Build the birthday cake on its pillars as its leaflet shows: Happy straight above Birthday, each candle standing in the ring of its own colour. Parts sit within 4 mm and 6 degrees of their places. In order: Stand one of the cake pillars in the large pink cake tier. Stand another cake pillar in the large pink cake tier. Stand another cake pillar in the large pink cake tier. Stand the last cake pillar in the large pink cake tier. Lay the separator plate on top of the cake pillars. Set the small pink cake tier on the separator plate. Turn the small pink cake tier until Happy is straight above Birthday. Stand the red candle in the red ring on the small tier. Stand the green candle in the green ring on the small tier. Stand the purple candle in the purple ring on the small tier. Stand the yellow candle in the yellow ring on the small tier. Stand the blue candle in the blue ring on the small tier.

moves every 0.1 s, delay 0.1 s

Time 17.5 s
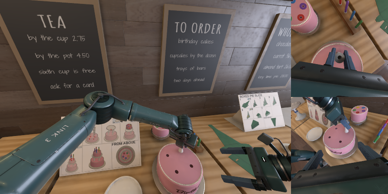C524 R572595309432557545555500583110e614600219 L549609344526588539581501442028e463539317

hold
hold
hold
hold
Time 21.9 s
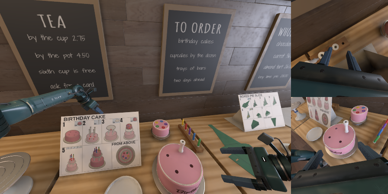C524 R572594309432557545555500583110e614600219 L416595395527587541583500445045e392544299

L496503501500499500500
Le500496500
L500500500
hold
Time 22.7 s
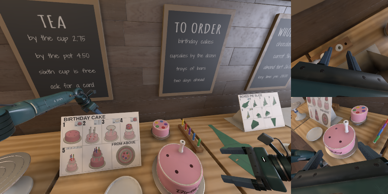C524 R572595309432557545555500583110e614600219 L416600398527587541584500445045e394546301

L507525512
L507523511
L506519509
L503511505
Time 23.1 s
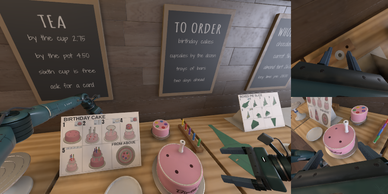C524 R572595309432557545555500583110e614600219 L419609402526587541584500445045e400550305

L501504502
hold
L500500500500500500460
L500500500500500500460
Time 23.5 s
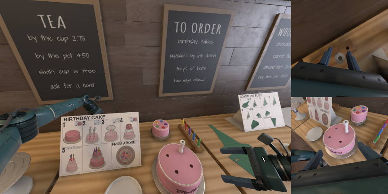C524 R572595309432557545555500583110e614600219 L419611403526587541584500445045e402552306

L500500500500500500460
L500500500500500500467
hold
hold
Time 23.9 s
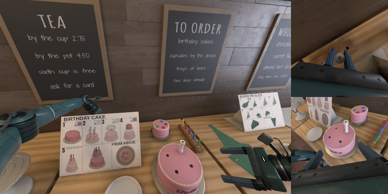C524 R572595309432557545555500583110e614600219 L419611403526587541584500445025e402552306

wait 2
L500487500
L500473500
L500461499
L502457498
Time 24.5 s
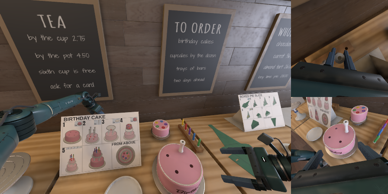C524 R572595309432557545555500583110e614600219 L419601403526587541584500445025e400547306

L508454496
L514453492
L518452489
L521452487e497475495
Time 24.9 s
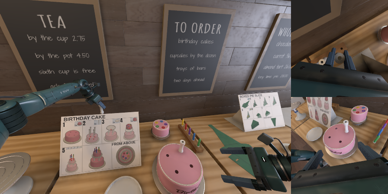C524 R572595309432557545555500583110e614600219 L423584400526587541584500445025e399541304

L523453487500501500500
L523453487
L523453486
L524453486
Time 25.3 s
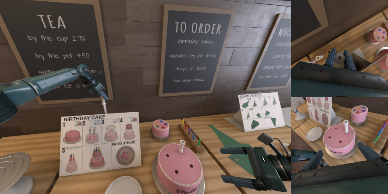C524 R572595309432557545555500583110e614600219 L433564395527587541583500445025e398531302

L527456484
L532461481500501500500
L537470478
L541479476
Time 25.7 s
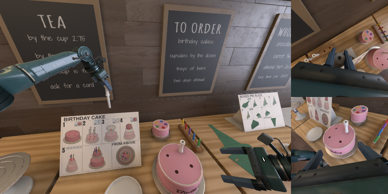C524 R572595309432557545555500583110e614600219 L447545386527587541583500444025e401522301

L544489474499501500500e506487498
L546495473
L547499472500501500500
L547500472
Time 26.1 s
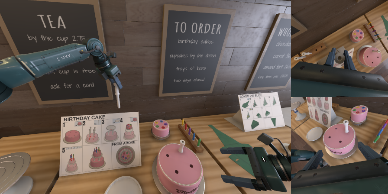C524 R572595309432557545555500583110e614600219 L464541376527587540582500443025e403518300

L547500472500501500500
L546500472
L546501472500501500500
L546502472e521487504
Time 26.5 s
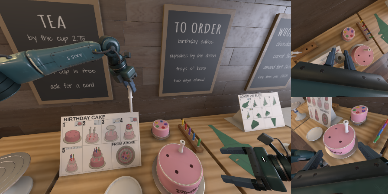C524 R572595309432557545555500583110e614600219 L487542363528587540582501442025e411513302

L546507473500501500500e523488504
L545513474e524492506
L541523476500501500500e523497508
L537530478e521500508
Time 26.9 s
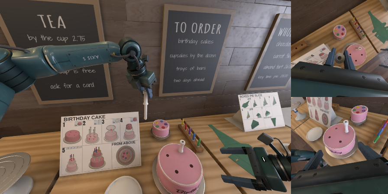C524 R572595309432557545555500583110e614600219 L506547352528587540581501442025e421509305

L532538480499501499500e520504509
L529541482
L527544484500501500500
L526544484
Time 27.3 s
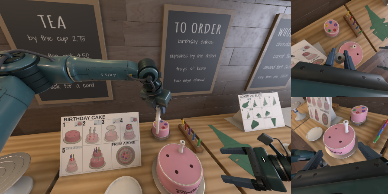C524 R572595309432557545555500583110e614600219 L519564344529587539581500441025e430512309

L525544484500501500500
L524543485
L518536489
L510528493
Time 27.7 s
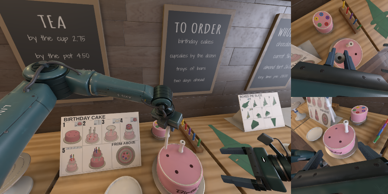C524 R572595309432557545555500583110e614600219 L529582338529588539580501440025e440518313

L504515497
hold
hold
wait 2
L500505501
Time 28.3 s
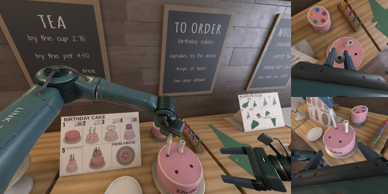C524 R572595309432557545555500583110e614600219 L530586338529587539580500440025e442520314

L501510500
L501512500e503502501
L500512500
L500516500
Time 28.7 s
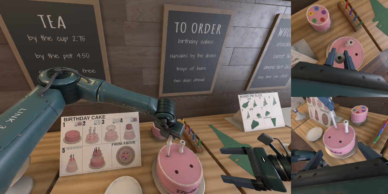C524 R572595309432557545555500583110e614600219 L530590338529587539580500440025e443521315

L500522500
L500527500
L500530499
L500527500
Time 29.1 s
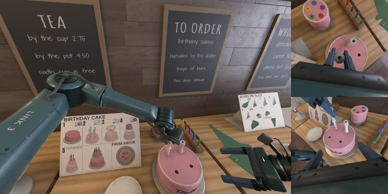C524 R572595309432557545555500583110e614600219 L530600338529587539580500440025e445527316

L500521500
L500516500
L500513499e502505501
L500508499e502501500
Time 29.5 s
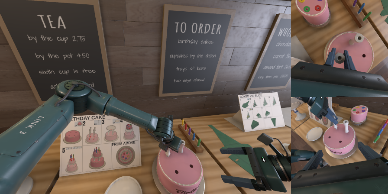C524 R572595309432557545555500583110e614600219 L530609338529587539580500440025e446531317

hold
hold
hold
L500500501500500500517
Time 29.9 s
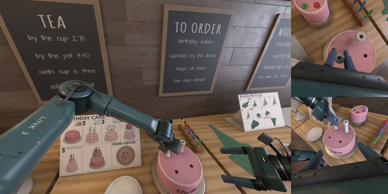C524 R572595309432557545555500583110e614600219 L530610338529587539580501440025e446531317

hold
L500500500
hold
hold
